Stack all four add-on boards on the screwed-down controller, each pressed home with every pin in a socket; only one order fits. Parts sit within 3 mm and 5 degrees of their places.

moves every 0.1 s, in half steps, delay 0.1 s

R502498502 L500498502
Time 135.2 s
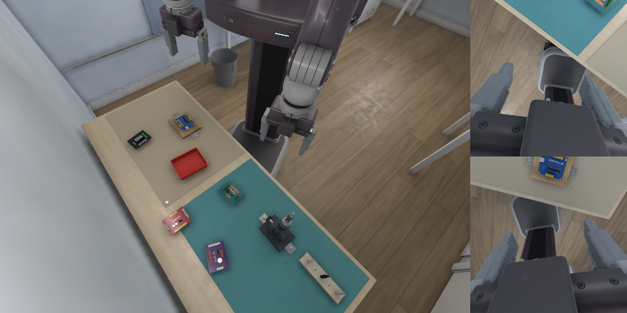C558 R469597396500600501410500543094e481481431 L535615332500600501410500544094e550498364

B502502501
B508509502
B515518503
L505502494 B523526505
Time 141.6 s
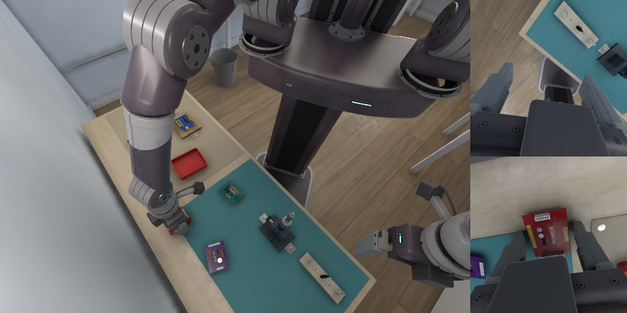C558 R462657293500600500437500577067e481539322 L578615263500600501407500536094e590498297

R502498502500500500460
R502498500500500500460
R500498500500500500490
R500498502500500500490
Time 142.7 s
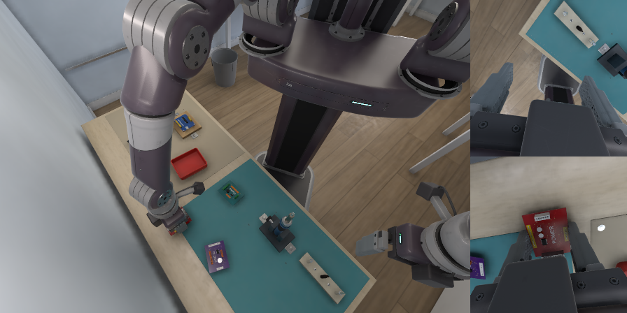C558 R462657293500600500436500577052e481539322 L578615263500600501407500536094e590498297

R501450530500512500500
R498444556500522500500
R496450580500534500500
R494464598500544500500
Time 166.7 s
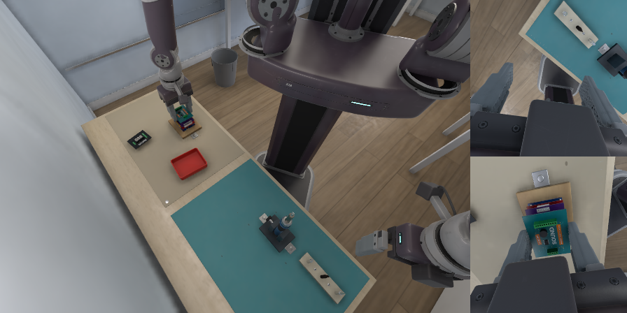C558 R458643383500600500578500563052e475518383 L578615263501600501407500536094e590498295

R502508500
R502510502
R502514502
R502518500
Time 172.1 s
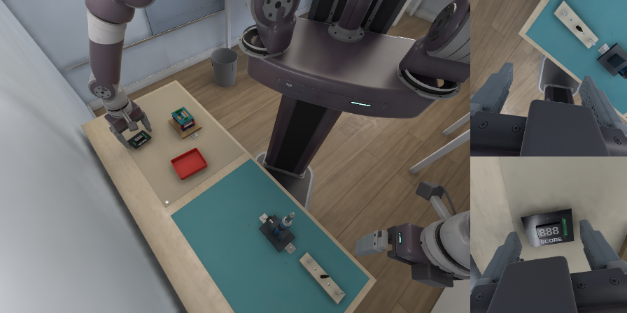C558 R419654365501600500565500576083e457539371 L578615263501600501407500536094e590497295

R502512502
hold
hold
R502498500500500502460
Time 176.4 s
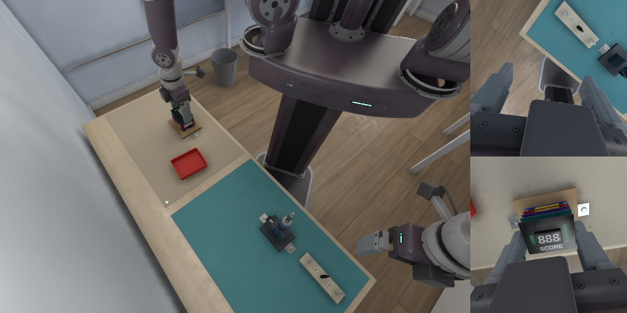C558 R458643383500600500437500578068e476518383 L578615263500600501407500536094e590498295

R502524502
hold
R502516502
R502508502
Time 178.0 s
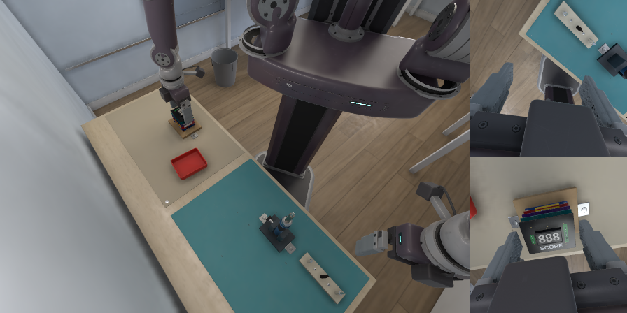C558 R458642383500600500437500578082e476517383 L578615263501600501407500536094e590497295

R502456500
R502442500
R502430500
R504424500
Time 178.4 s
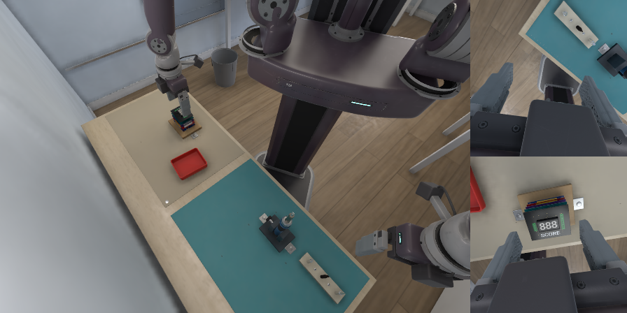C558 R458631383499600500437500578082e480510383 L578615263501600501407500536094e590498295

R502430500e530446501 Le500500502
R502440502e518452500 Le500500504
R502456502e514466501
R502470502e508476501 Le500500500
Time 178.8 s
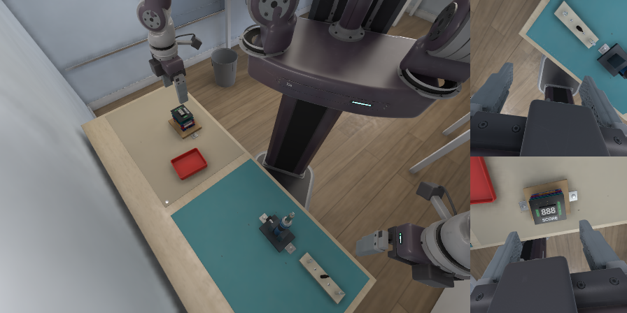C558 R458617383499600500437499578082e487498383 L578615263501600501407500536094e590498296

R502484500
hold
hold
hold
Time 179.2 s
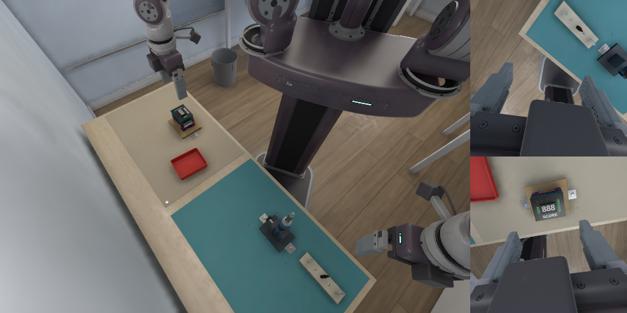C558 R458615383500600500437500578082e489495383 L578615263501600501407500536094e590498296

hold
hold
hold
hold
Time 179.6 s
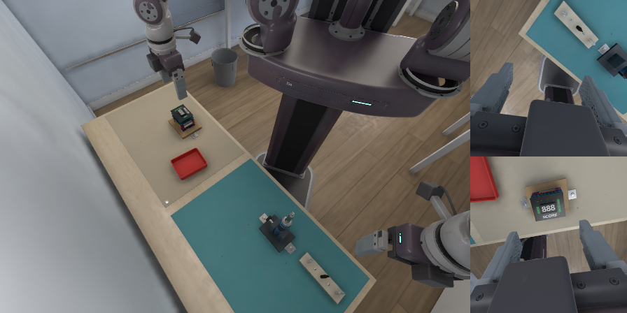C558 R458615383500600500437500578082e489495383 L578615263501600501407500536094e590498296

hold
hold
hold
hold
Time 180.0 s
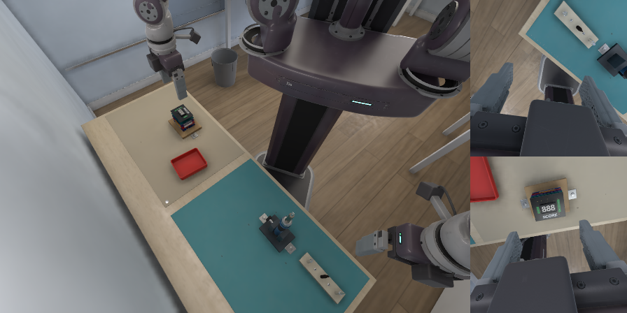C558 R458615383500600500437500578082e489495383 L578615263501600501407500536094e590498296

done
